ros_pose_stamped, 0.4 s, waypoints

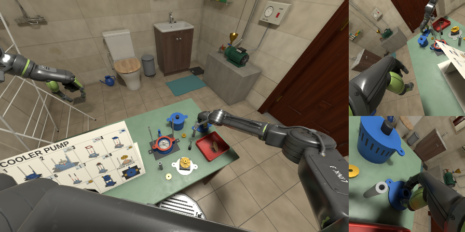R 585 -75 24, 7 -13 -99, 86 52 -1, 24, tips 15 25 124, 24 66 126, 6 63 125, -10 40 64, -21 39 58. L 384 481 337, 0 0 -100, -72 70 -1, 17, tips 15 -24 124, 15 -70 125, 7 -43 74, -10 -41 67, -21 -39 60. Base. Head 11 50. Camera 98 17 661, 63 12 -77, 19 -98 0
right_pose: {position: {x: 0.5853, y: -0.0752, z: 0.0239}, orientation: {x: 0.489, y: 0.869, z: -0.039, w: 0.064}}
right_gripper: {position: 0.0241}
right_thumb: {thumb_x: 0.0147, thumb_y: 0.0253, thumb_z: 0.1242}
right_index: {index_x: 0.0239, index_y: 0.0657, index_z: 0.1256}
right_middle: {middle_x: 0.0064, middle_y: 0.0632, middle_z: 0.1248}
right_ring: {ring_x: -0.0098, ring_y: 0.0402, ring_z: 0.0640}
right_little: {little_x: -0.0209, little_y: 0.0390, little_z: 0.0576}
left_pose: {position: {x: 0.3844, y: 0.4811, z: 0.3371}, orientation: {x: -0.390, y: 0.921, z: -0.003, w: 0.001}}
left_gripper: {position: 0.0174}
left_thumb: {thumb_x: 0.0148, thumb_y: -0.0242, thumb_z: 0.1243}
left_index: {index_x: 0.0152, index_y: -0.0698, index_z: 0.1251}
left_middle: {middle_x: 0.0067, middle_y: -0.0432, middle_z: 0.0742}
left_ring: {ring_x: -0.0097, ring_y: -0.0408, ring_z: 0.0665}
left_little: {little_x: -0.0210, little_y: -0.0391, little_z: 0.0598}
base: {forward: 0.0000, left: 0.0000, turn_left: 0.000}
head: {pan: 0.196, tilt: 0.873}

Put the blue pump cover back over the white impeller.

right_pose: {position: {x: 0.5797, y: -0.0557, z: 0.0870}, orientation: {x: 0.472, y: 0.879, z: -0.036, w: 0.063}}
right_gripper: {position: 0.0089}
right_thumb: {thumb_x: 0.0165, thumb_y: 0.0423, thumb_z: 0.1202}
right_index: {index_x: 0.0227, index_y: 0.0567, index_z: 0.1226}
right_middle: {middle_x: 0.0063, middle_y: 0.0562, middle_z: 0.1222}
right_ring: {ring_x: -0.0097, ring_y: 0.0402, ring_z: 0.0593}
right_little: {little_x: -0.0208, little_y: 0.0398, little_z: 0.0540}
left_pose: {position: {x: 0.3844, y: 0.4811, z: 0.3372}, orientation: {x: -0.390, y: 0.921, z: -0.003, w: 0.001}}
left_gripper: {position: 0.0172}
left_thumb: {thumb_x: 0.0146, thumb_y: -0.0237, thumb_z: 0.1242}
left_index: {index_x: 0.0148, index_y: -0.0700, index_z: 0.1248}
left_middle: {middle_x: 0.0066, middle_y: -0.0433, middle_z: 0.0744}
left_little: {little_x: -0.0216, little_y: -0.0392, little_z: 0.0594}
base: {forward: -0.0001, left: -0.0002, turn_left: 0.000}
head: {pan: 0.194, tilt: 0.873}
